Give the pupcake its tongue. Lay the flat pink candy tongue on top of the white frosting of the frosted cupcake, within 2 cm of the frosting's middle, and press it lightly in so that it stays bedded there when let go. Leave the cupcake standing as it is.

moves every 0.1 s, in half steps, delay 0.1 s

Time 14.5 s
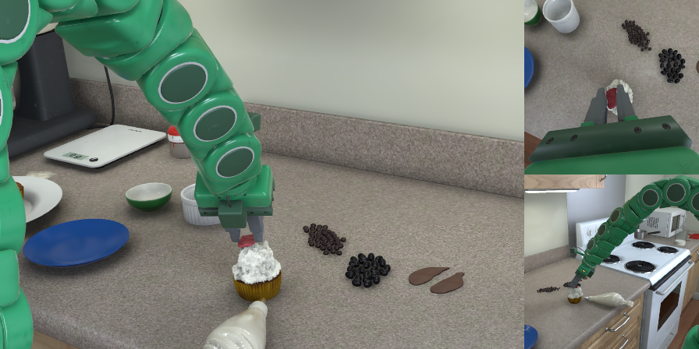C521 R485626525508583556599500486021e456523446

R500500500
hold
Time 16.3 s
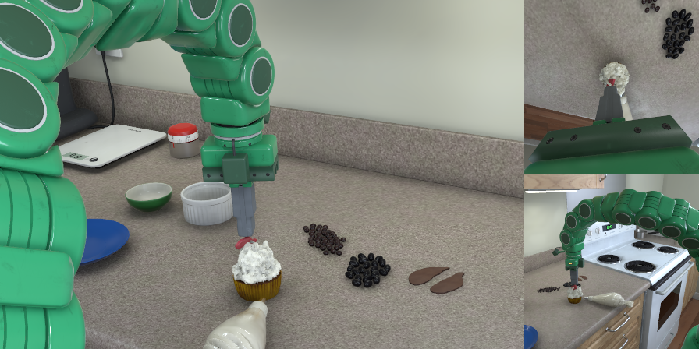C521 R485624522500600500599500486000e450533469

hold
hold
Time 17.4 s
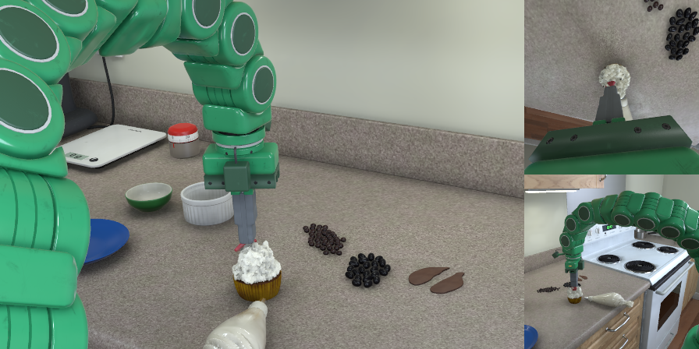C521 R485627523500600500599500486000e451535470

R500508500
R500508497
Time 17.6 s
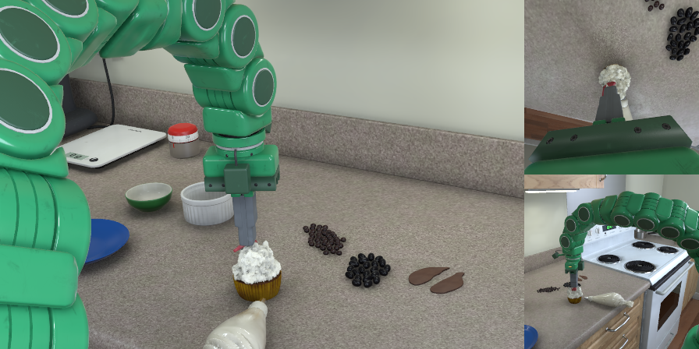C521 R485628523500600500599500486000e451535470

hold
hold
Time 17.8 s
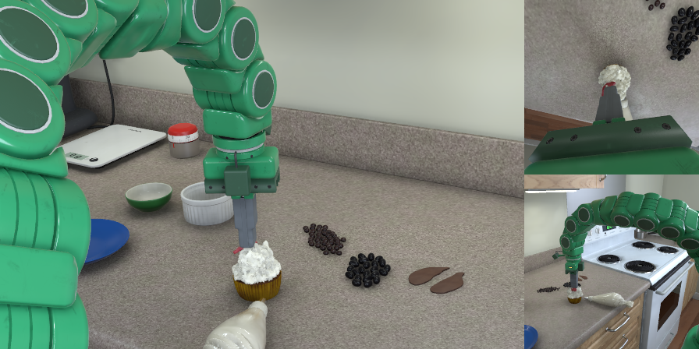C521 R485628523500600500599500486000e451535470

R500502500
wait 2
R502506499
R502508499
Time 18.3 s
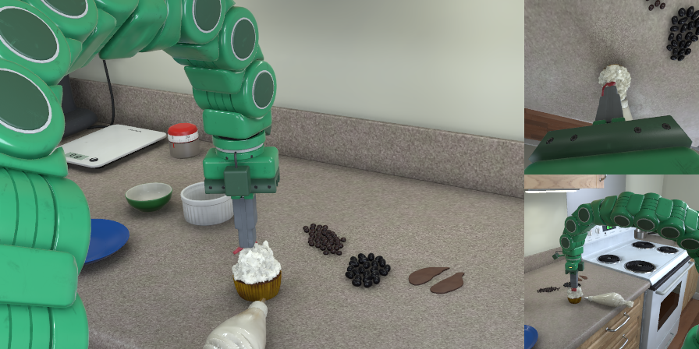C521 R485628523500600500599500486000e451535470

hold
hold
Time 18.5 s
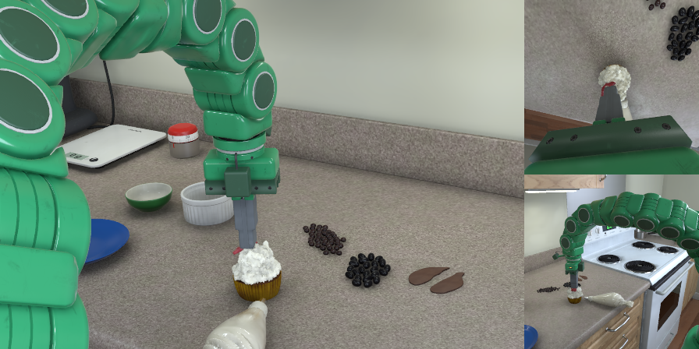C521 R485629523500600500599500486000e451535470

hold
R500494500502500499510
R500482500506500498540
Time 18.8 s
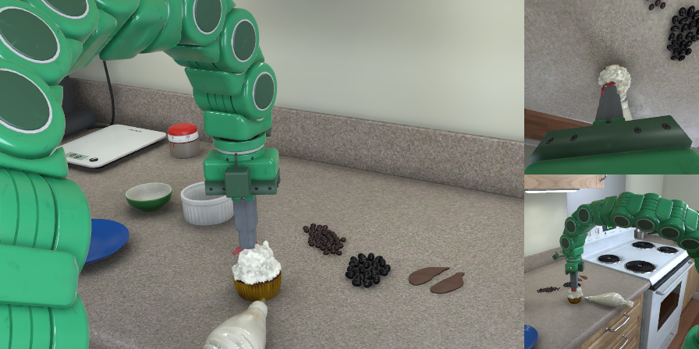C521 R485629523500600500599500486000e451535470

R500466500516500497500
R500454500523500496540
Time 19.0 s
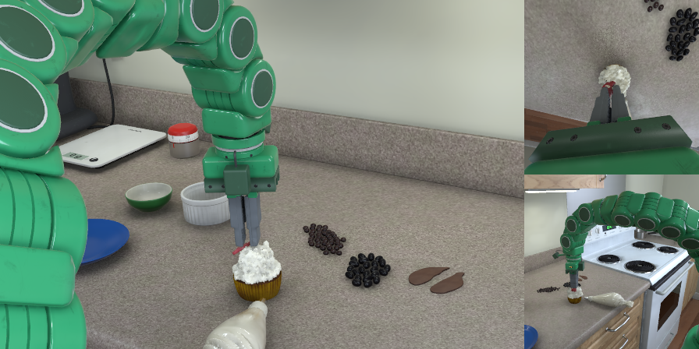C521 R485627523500600502599500486016e450534469

R499448496530500495540
R499444493535500494540
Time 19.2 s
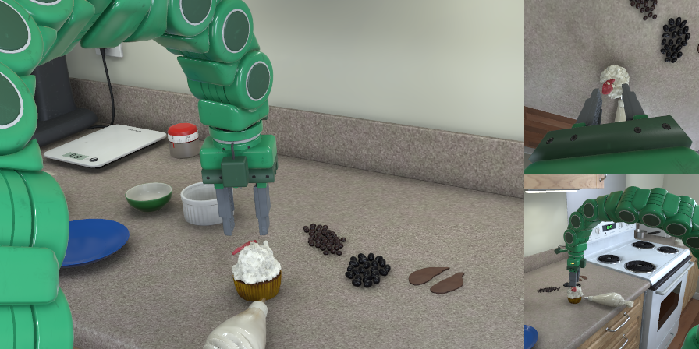C521 R485622523502599511599500486045e447530465

R498442488535500494535
R497442487535500494500
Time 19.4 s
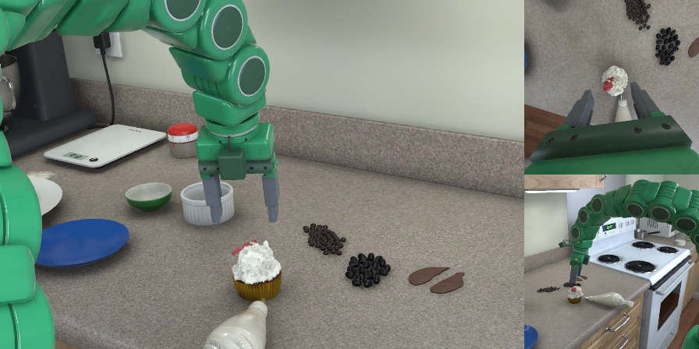C521 R485616522503597524599500486074e443524458

R497448484529500494500
R497460481522502495500
